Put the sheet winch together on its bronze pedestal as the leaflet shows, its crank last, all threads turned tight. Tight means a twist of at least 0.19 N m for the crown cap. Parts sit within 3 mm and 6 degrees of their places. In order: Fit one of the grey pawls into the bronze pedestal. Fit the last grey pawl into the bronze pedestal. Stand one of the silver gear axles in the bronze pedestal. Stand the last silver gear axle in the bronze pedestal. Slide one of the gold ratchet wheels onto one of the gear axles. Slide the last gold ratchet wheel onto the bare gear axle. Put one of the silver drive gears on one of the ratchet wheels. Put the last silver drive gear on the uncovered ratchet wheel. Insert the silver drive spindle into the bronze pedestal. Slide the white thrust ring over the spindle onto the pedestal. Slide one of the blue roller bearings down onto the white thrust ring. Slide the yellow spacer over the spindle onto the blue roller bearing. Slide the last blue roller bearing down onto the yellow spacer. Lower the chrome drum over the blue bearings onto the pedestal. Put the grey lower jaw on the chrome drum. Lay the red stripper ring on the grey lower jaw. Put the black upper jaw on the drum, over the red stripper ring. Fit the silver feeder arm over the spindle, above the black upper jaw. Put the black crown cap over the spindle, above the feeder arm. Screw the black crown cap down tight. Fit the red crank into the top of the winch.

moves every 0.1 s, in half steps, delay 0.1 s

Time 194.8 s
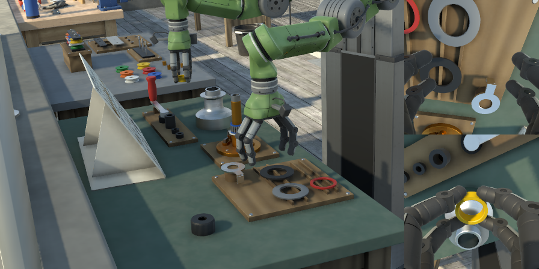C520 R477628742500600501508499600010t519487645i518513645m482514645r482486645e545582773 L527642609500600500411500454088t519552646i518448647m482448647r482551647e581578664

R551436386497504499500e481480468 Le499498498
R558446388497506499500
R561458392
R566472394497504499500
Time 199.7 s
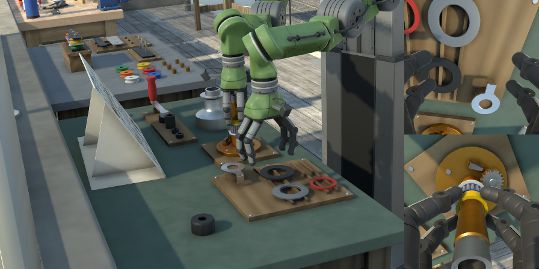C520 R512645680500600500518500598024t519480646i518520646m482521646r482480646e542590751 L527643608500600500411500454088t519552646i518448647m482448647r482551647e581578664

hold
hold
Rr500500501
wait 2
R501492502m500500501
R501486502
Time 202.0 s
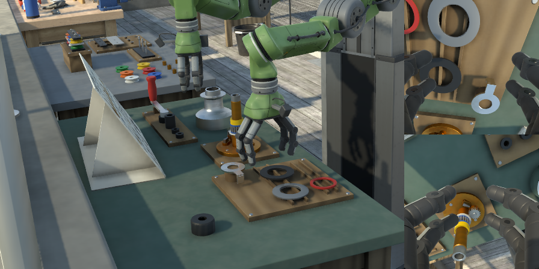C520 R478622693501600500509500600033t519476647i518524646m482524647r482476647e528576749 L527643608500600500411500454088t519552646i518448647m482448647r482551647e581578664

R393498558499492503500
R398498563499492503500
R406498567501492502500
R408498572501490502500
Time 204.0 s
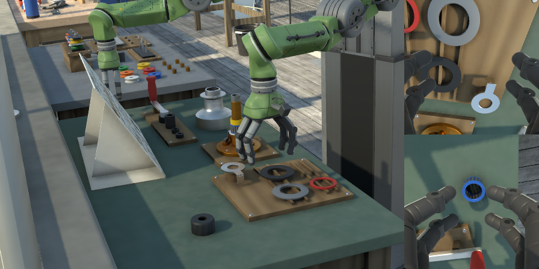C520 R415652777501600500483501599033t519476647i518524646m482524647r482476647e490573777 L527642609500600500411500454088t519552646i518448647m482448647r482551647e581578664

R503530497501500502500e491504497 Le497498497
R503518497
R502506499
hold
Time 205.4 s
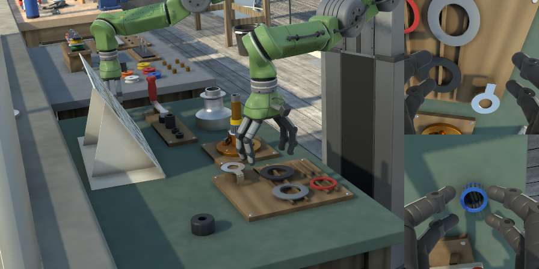C520 R415657776500600500483500599033t519476647i518524646m482524647r482476647e490574777 L527642609500600500411500454088t519552646i518448647m482448647r482551647e581578664

R506504504
R507512508
R506518506
R504520501
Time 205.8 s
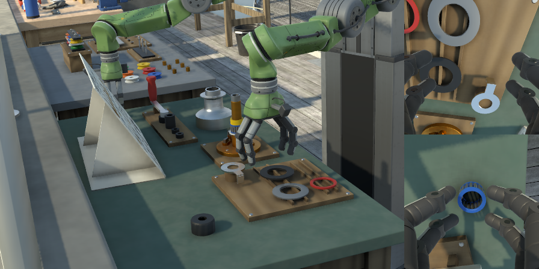C520 R416659777500600500483500599033t519476647i518524646m482524647r482476647e490575777 L527642609500600500411500454088t519552646i518448647m482448647r482551647e581578664

R504522499
R504520499
hold
hold
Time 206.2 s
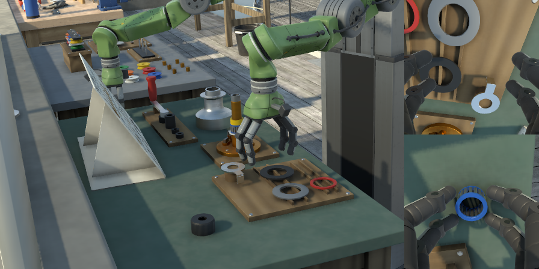C520 R416664777500600500483500599033t519476647i518524646m482524647r482476647e489575777 L527642609500600500411500454088t519552646i518448647m482448647r482551647e581578664

hold
R504498501t500504499i500498500m500496499r500504499
Rt500506499i500492500m500494499r500506499
Rt500506500i500494501m500494500r500505500
Rt500505500i500495500m500496500r500504500
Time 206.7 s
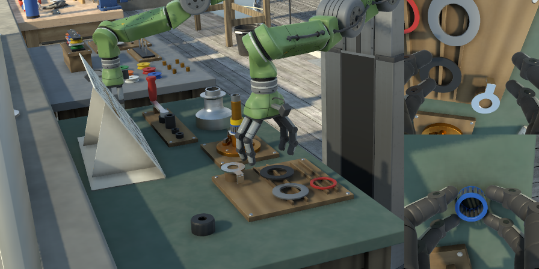C520 R416664777500600500483500599024t519480646i518520646m482520646r482480646e489575777 L527642609500600500411500454088t519552646i518448647m482448647r482551647e581578664

Rt500504500i500496500m500496500r500504500
Ri500495499m500496499r500503499
Rt499507497i500489496m500489496r500510496
Rt499512495i500482493m500482493r500517493
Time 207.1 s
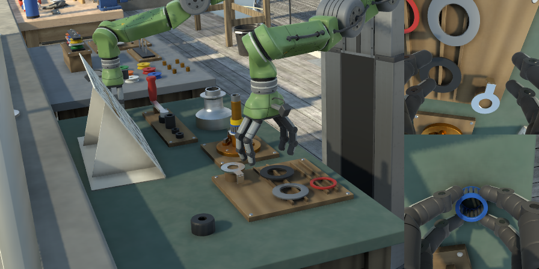C520 R416664777500600500483500599017t519484647i518516647m482516646r482483646e489575777 L527642609500600500411500454088t519552646i518448647m482448647r482551647e581578664

Rt500513494i500482492m500482492r500518492
Rr500517493
hold
hold
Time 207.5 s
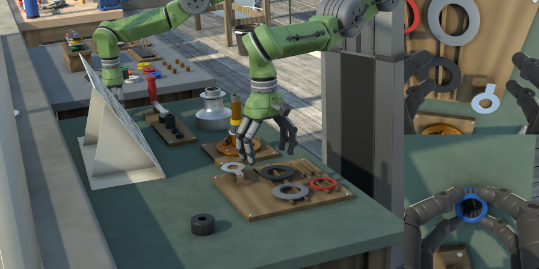C520 R416664777500600500483500599012t519486645i518514646m482514645r482484645e489575777 L527642609500600500411500454088t519552646i518448647m482448647r482551647e581578665

R502494499
R504490499
R512482492500498500500
R525474479500494500500
R544466462500488500500
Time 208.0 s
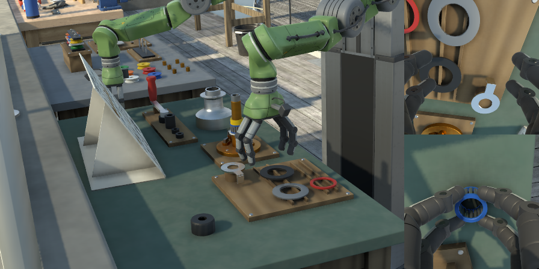C520 R417662776500600500482500598012t519486645i518514646m482514645r482484645e492577776 L527642609500600500411500454088t519552646i518448647m482448647r482551647e581578665

R562462444500482500500
R579460428500476500500
R588458414500472500500
R592460409499472498500
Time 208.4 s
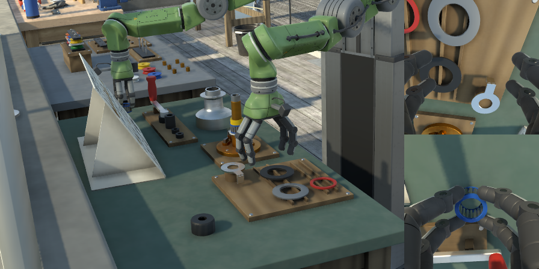C520 R430654764499600500468500595012t519486645i518514646m482514645r482484645e509582771 L527642609500600500411500454088t519552646i518448647m482448647r482551647e581577664

R591460405501472497500
R588462404501472497500
R583462401499470498500
R580462398499470498500
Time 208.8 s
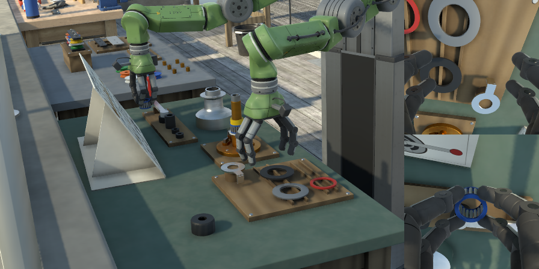C520 R447646744499600501450499587012t519486645i518514646m482514645r482484645e523582766 L527643609500600500411500454088t519552646i518448647m482448647r482551647e581577664

R578460397499470498500
R573460394499470498500
R568460392499472498500
R562460387499472498500
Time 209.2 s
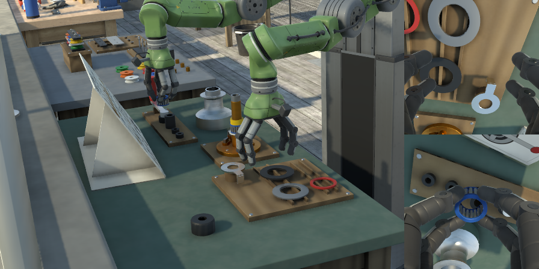C520 R462638722499600501433499574012t519486645i518514646m482514645r482484645e529580761 L527642609500600500411500454088t519552646i518448647m482448647r482551647e581577664

R559462386497470497500
R555462385497470499500
R553460384499470498500
R550460383499472498500
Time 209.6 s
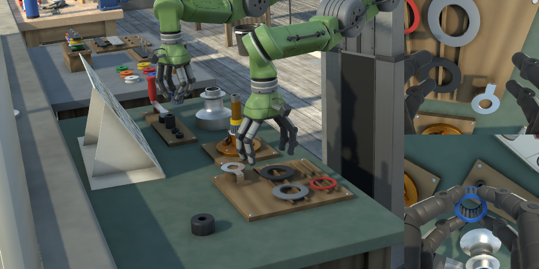C520 R474630698499600501419499558012t519486645i518514646m482514645r482484645e528575750 L527643609500600500411500454088t519552646i518448647m482448647r482551647e581577664

R547464386497472499500
R540470398497476499500
R531476416498480501500
R521484443498486501500
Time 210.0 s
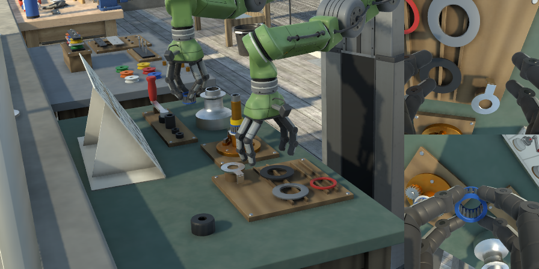C520 R483623675500600501409500542012t519486645i518514646m482514645r482484645e526569737 L527643608500600500411500454088t519552646i518448647m482448647r482551647e581578665

R514490466498492501500
R506496487498496501500
R502498499
hold
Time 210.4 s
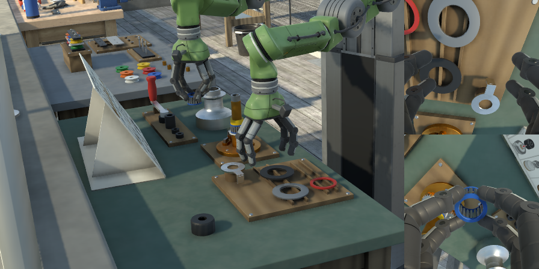C520 R485622668500600501407499537012t519486645i518514646m482514645r482484645e526568733 L527643608500600500411500454088t519552646i518448647m482448647r482551647e581578665

hold
hold
hold
R499500504
R497500505
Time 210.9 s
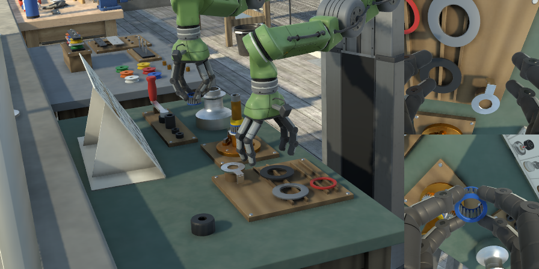C520 R485622668500600500407500537012t519486645i518514646m482514645r482484645e526568733 L527643608500600500411500454088t519552646i518448647m482448647r482551647e581578664

hold
hold
hold
B496499500
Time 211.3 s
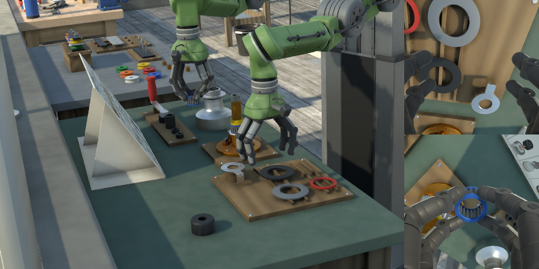C520 R484622668500600500407500537012t519486645i518514646m482514645r482484645e526568733 L527643608500600500411500454088t519552646i518448647m482448647r482551647e581578665

B486495500
B471490500
B457486500
B449484500
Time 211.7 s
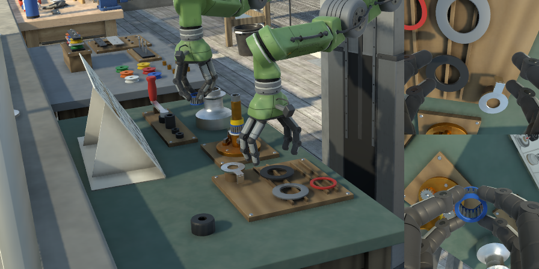C520 R489623676500600501407500537012t519486645i518514646m482514645r482484645e532568743 L532644616500600501411501454088t519552646i518448647m482448647r482551647e587578674

R509492516498500501500 B448483500
B454485500
R494504496 B467489500
B483495500
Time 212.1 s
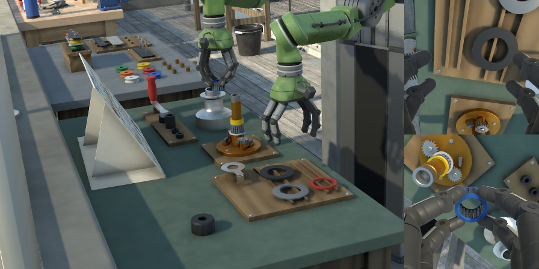C520 R503621696499600499407500537012t519486645i518514646m482514645r482484645e543568759 L546641636500600499411499454088t519552646i518448647m482448647r482551647e598577690

hold
hold
Rt498511496i501484493m501483493r501517493
hold
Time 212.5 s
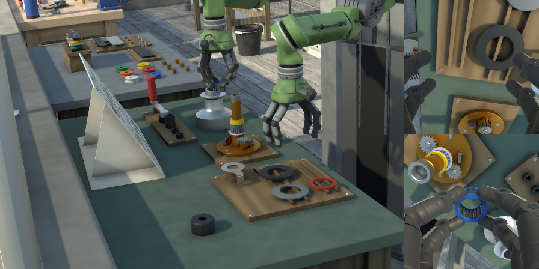C520 R501623693500600501407500537012t519486645i518514646m482514645r482484645e543568759 L544644633500600500411501454088t519552646i518448647m482448647r482551647e598577690

Ri501484493m501483493r501517494
Ri501484493m501483493r501517494
Ri501484493m501483493r501517493
hold
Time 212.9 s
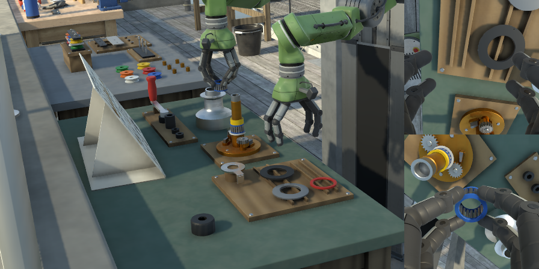C520 R503622695500600500407500537012t519485646i518514646m482514646r482485646e544568760 L546642635500600499411500454088t519552646i518448647m482448647r482551647e599578691

hold
hold
R508488493
R518474484
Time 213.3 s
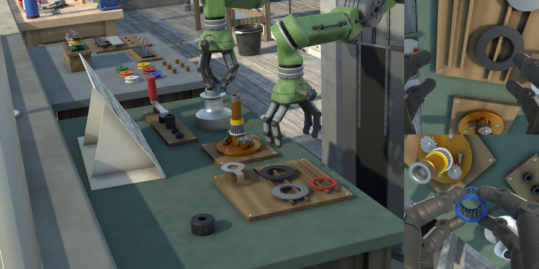C520 R503622694500600500407500537012t519485646i518514646m482514646r482485646e544567759 L545643634500600500411500454088t519552646i518448647m482448647r482551647e599578691

R530464463500498500500
R538466448500496500500
R538484443
R532504450500498500500
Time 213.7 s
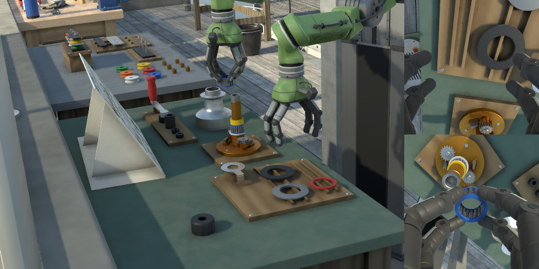C520 R509616684500600500406500535012t519485646i518514646m482514646r482485646e545563752 L545642635500600500411500454088t519552646i518448647m482448647r482551647e599578691

R518518471
R507520489
hold
R502502506
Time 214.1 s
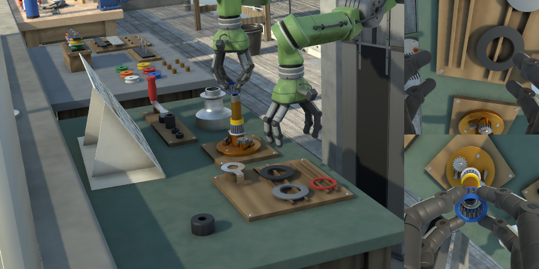C520 R512620679500600501406500535012t519485646i518514646m482514646r482485646e545563749 L545643635500600500411500454088t519552646i518448647m482448647r482551647e599578691

hold
hold
R503502503
R504504507
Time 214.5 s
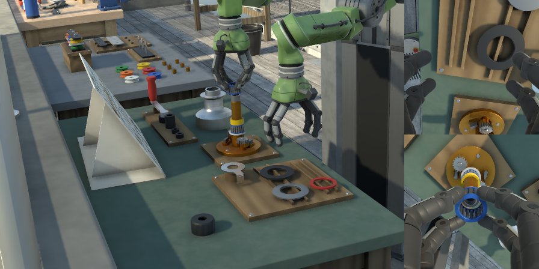C520 R512620680500600500406500535012t519485646i518514646m482514646r482485646e545564749 L545643635500600500411500454088t519552646i518448647m482448647r482551647e599578691

R503506510
R502506508
R501512504
R501520502
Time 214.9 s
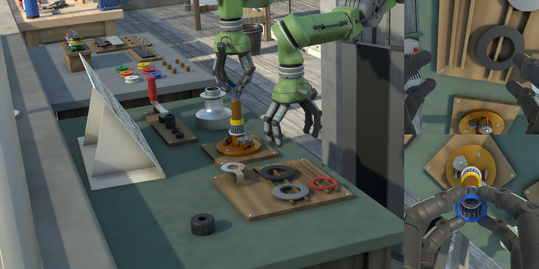C520 R512622680500600500406500535012t519485646i518514646m482514646r482485646e546565750 L545643635500600500411500454088t519552646i518448647m482448647r482551647e599578691

R501534502
R501546504
R499556504
R499556503
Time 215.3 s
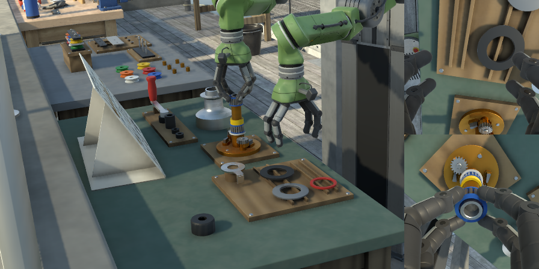C520 R512632680500600501406500535012t519485646i518514646m482514646r482485646e546569750 L545643635500600500411500454088t519552646i518448647m482448647r482551647e599578691

R501544502
R501528504
R501514504
hold
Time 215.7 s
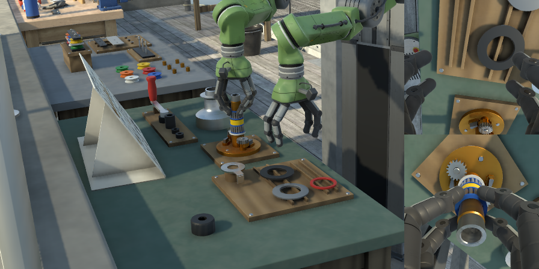C520 R512639680500600501406500535012t519486646i518514646m482514646r482485646e546572750 L545643635500600500411500454088t519552646i518448647m482448647r482551647e599578691

hold
Ri501485494m501484493r501516494
Rt500505498i500493497m500492497r500508497
Rt500499500i500500501m500500501r500500501
Ri500501500m500501500r500499500
Rt500498500i500501500m500501500r500499500
Rt500498500i500502499m500502499r500498499
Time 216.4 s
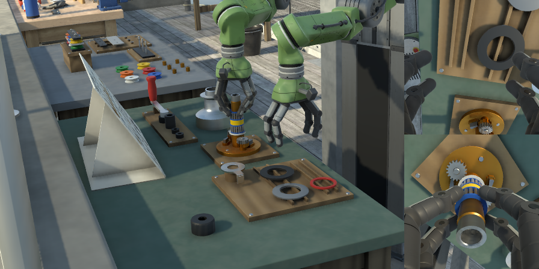C520 R512639680500600500406500535017t519483646i518516646m482516646r482483646e546572750 L545643635500600500411500454088t519552646i518448647m482448647r482551647e599578691

Rt500497500i500503500m500503500r500497500
Rt499494500i500507500m500507500r500494500
Ri500507500r500494500
Rt500497500i500505500r500497500
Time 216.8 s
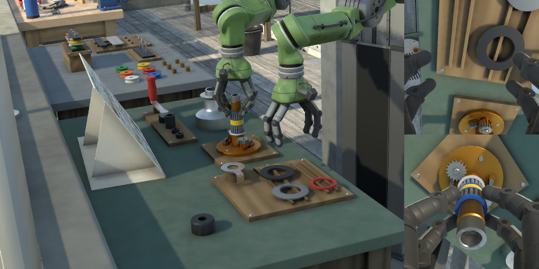C520 R512639680500600500406500535028t518478646i518522646m482522646r482477646e546572750 L545643635500600500411500454088t519552646i518448647m482448647r482551647e599578691

hold
Rr500500501
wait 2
R499490503
R501478502
R501460502
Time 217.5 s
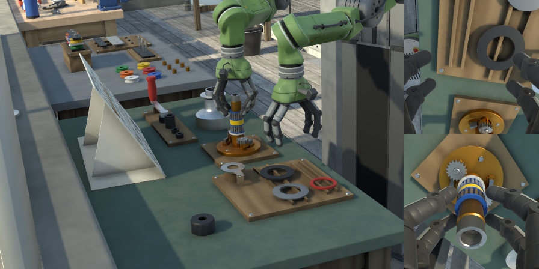C520 R512638680500600500406500535031t519477646i518524646m482524646r482476647e546572750 L545643635500600500411500454088t519552646i518448647m482448647r482551647e599578691

R501446504t500496501i500503501m500503501r500497500
R501434504t500492501i500507501m500507501r500493500
R503432510t500493500m500507500
R504444526500502500500
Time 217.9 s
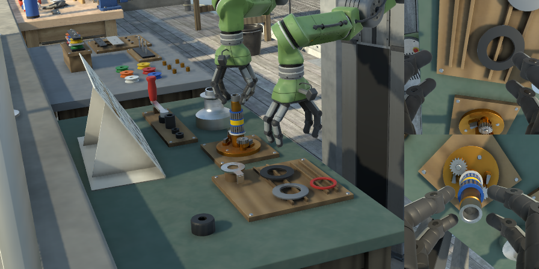C520 R512626680500600500406500535041t519472647i518528647m482528647r482472647e546567751 L545643635500600500411500454088t519552646i518448647m482448647r482551647e599578691

R507462548500506500500
R512480576502510499500
R512492601502514499500
R506500620502518499500
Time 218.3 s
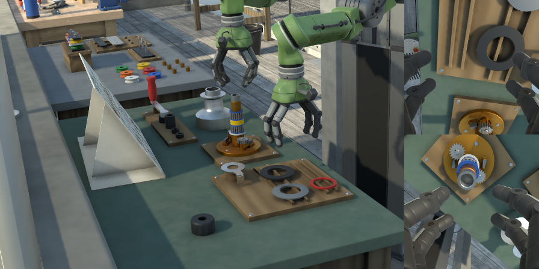C520 R514619691500600500408500539045t519469646i518530647m482531646r482469647e550569763 L545643635500600500411500454088t519552646i518448647m482448647r482551647e599577691

R498502629501518497500
R483506630501520497500
R467512624502520499500e517524577 Le497498499
R450530617503520501500
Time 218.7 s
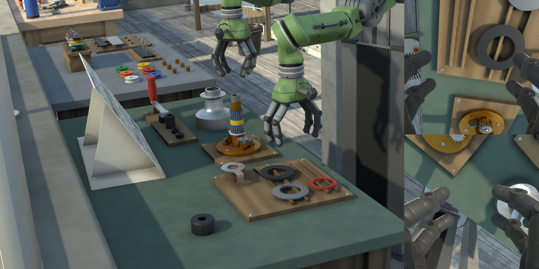C520 R513620717500600499414501551045t519469646i518530647m482531646r482469647e556574782 L545642635500600500411500454088t519552646i518448647m482448647r482551647e599577691

R439546610502518499500
R437556596502516499500
R442558580502514499500
R459544555503510501500
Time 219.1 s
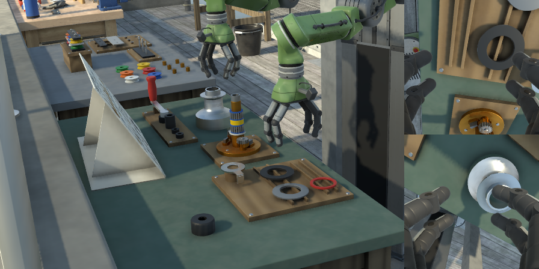C520 R501629738500600499421501562046t519469646i518530647m482531646r482469647e557580791 L545642635500600500411500454088t519552646i518448647m482448647r482551647e599577691

R474528536
R490512516501502502500
hold
R503500501
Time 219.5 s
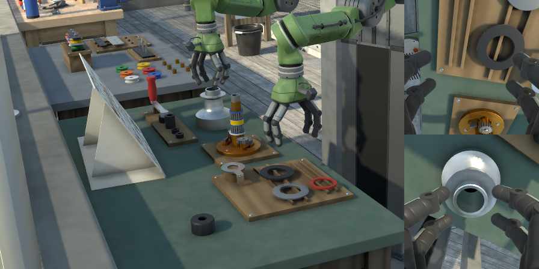C520 R496634744500600499423501564046t519469646i518530647m482531646r482469647e556582792 L545642635500600500411500454088t519552646i518448647m482448647r482551647e599577691

hold
hold
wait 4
R505504503
R508512504
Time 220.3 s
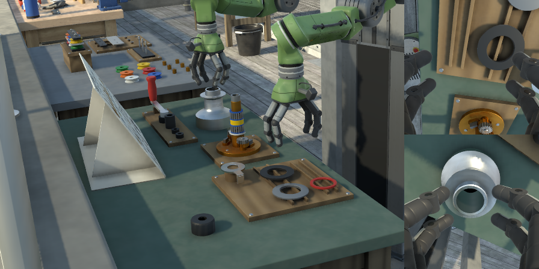C520 R496635744500600500423500564046t519469646i518530647m482531646r482469647e557582792 L545642635500600500411500454088t519552646i518448647m482448647r482551647e599577691

R506522504
R503524501
R500524500
R501520502
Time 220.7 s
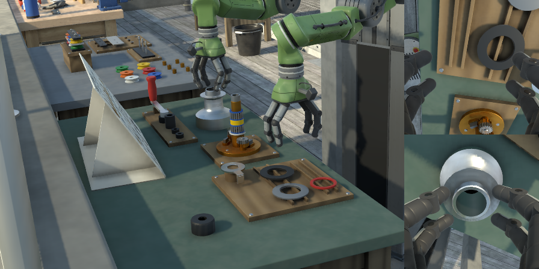C520 R497639745500600500423500564046t519469646i518530647m482531646r482469647e557584792 L545642635500600500411500454088t519552646i518448647m482448647r482551647e599577691

R501514504
R503504501500500500500
hold
Rt500503500i500496500m500498500r500503500
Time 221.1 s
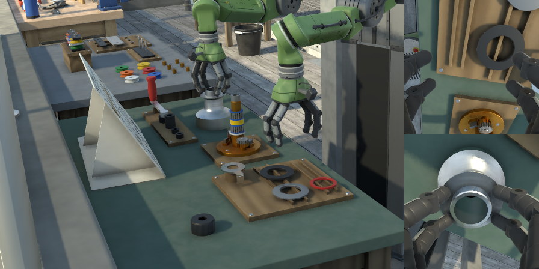C520 R497642745500600500423500564046t519469646i518530647m482531646r482469647e557585792 L545643635500600500411500454088t519552646i518448647m482448647r482551647e599577691

R501498502t500508500i500494500m500492500r500506500
Rt500510500m500489500
Rt500505500i500494500m500495500r500506500
Rt499500500i500494500m500501500r500502500
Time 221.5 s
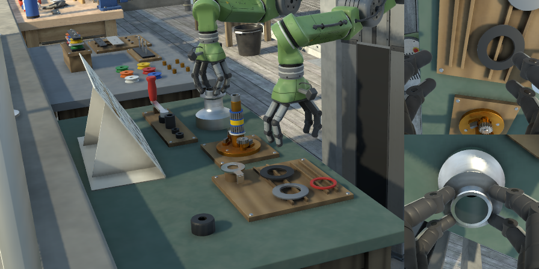C520 R497642745500600500423500564033t519477647i518525647m482525647r482474647e557585792 L545643635500600500411500454088t519552646i518448647m482448647r482551647e599577691

Rt500513495i500480493m500480493r500521493
Rt500528488i500463481m500461481r500539481
Rt500529486i500461478m500459478r500542477
Rt499524489i500466482m500464482r500537481
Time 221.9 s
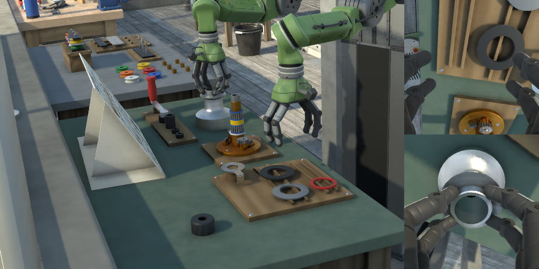C520 R497642745500600500423500564025t519480646i518520646m482522646r482477646e557585792 L545643635500600500411500454088t519552646i518448647m482448647r482551647e599577691

Rt499526487i500463479m500461479r500540478
Rt499528485i500460476m500458476r500542475
Rt499523490i500467483m500465483r500536483
hold
